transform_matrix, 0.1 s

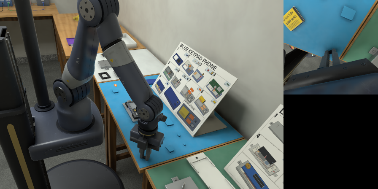R 267 -285 815, 0 0 -100, 67 -74 0, 12. Base. Camera -4 -788 1460, 36 76 -55, 92 -39 7
matrix: 0.741 0.672 0.001 0.267 0.672 -0.741 -0.002 -0.285 0.000 0.002 -1.000 0.815; gripper: 0.012
base: 0.000 0.000 0.000

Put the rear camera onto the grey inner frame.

matrix: 0.762 0.648 0.001 0.271 0.648 -0.762 -0.002 -0.274 0.000 0.002 -1.000 0.839; gripper: 0.011
